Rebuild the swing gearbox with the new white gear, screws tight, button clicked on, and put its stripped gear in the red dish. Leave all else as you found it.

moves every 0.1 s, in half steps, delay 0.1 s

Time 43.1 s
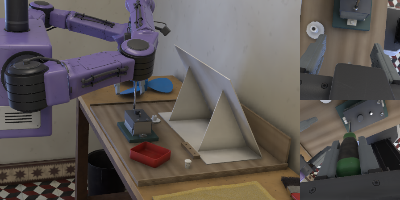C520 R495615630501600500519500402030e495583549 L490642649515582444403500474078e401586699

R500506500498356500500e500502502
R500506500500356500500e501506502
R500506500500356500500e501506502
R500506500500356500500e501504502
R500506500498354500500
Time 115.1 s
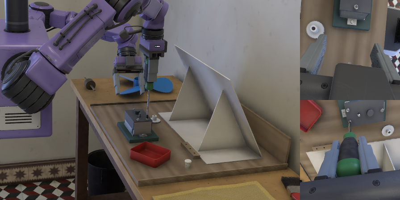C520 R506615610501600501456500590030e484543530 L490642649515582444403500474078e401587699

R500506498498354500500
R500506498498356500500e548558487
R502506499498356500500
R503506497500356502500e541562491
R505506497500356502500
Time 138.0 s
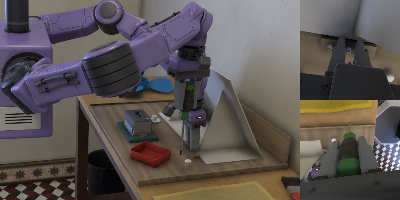C520 R528609534500600501411500454030e485565462 L543661590512599504533500406018e471571628

L498474500
L498448501
L500424502e486464515
L493418503500506500500
L481428510500522502500
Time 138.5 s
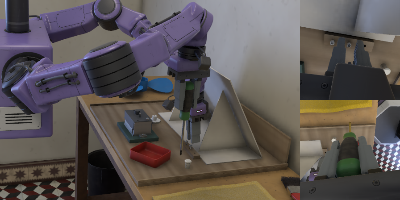C520 R528609534500600501411500454030e485565462 L542654590512599504533500406018e470567629

L467444519499542504500
L443466532501570506500
L425478542501594506500e468476601
L411486549499610504500e462488619
L408488551497614503500e457502625
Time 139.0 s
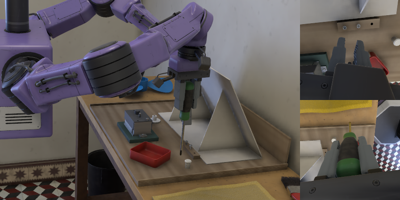C520 R528609534500600501411500454030e485565462 L534643594511599500497501400018e465559641

L408490553498616501500e452512620
L408490551498614500500e449522613
L411492547497610497500e445528606
L420494543497600497500e446532592
L441506532497572497500
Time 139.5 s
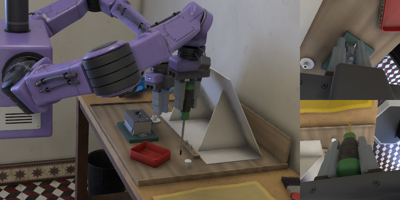C520 R528609534500600501411500454030e485565462 L512640606507599490418500443018e451562671

L464518521498544500500
L484520507500520500500
hold
hold
hold
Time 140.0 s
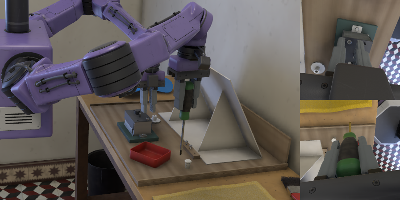C520 R528609534500600501411500454030e485565462 L506642609505599487405501467018e448565676

hold
L500512500
L500526498
L501536496
L501534496
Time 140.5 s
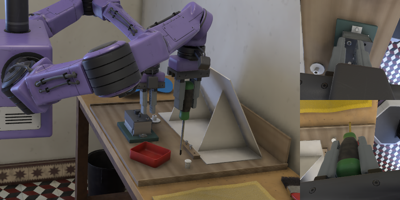C520 R528609534500600501411500454030e485565462 L506645609505599487405500467018e449567675

L499524498
L500512500500500500497
hold
L500500500500500500497
hold
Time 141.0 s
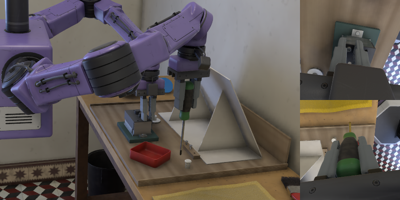C520 R528609534500600501411500454030e485565462 L506649609505599487405500467015e450568675

L498500500500500500497
hold
L500498500500500500497
hold
hold
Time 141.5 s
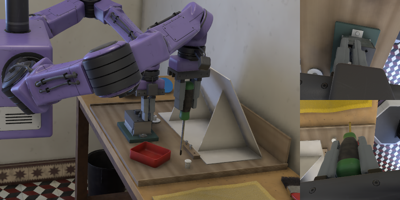C520 R528609534500600501411500454030e485565462 L506649609505599487405500467008e450568675

L498500500
L500496500
L500476500
L500452500500498500500e489486504
L505440495500492500500
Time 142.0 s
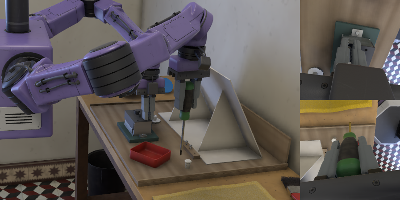C520 R528609534500600501411500454030e485565462 L506647608505599487405500467008e450567675

L512446491500482502500
L536472476501458502500
L559498460503434505500
L578518446505410505500e559476403
L588526438505398503500e563486387
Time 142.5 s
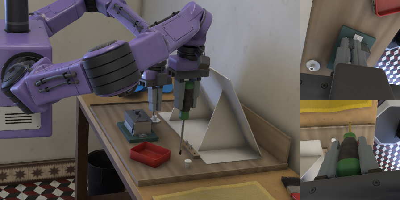C520 R528608534500600501411500454030e485565462 L513640604506599490418499443008e452561669

L591528435504392501500e561494379
L591530437503390497500e554504373
L591528437501390494500e546514371
L591528437499392494500e540530372
L583530441500402492500e534542381
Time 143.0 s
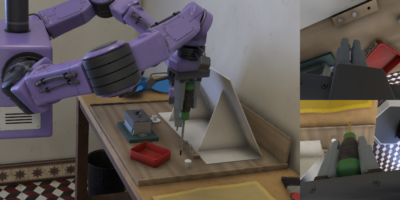C520 R528609534500600501411500454030e485565462 L533646591510600500485501401008e465561643

L571532451500418492500
L547540468499444494500
L524542483499470496500
L509534496499488498500
hold
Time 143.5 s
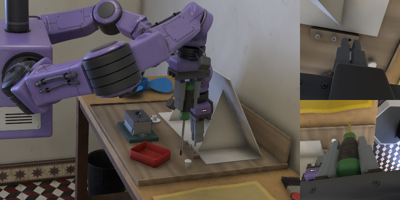C520 R528609534500600501411500454030e485565462 L545654582512599505533501406008e471570623

hold
hold
hold
L498508500
L499514498
L497514497500500502500
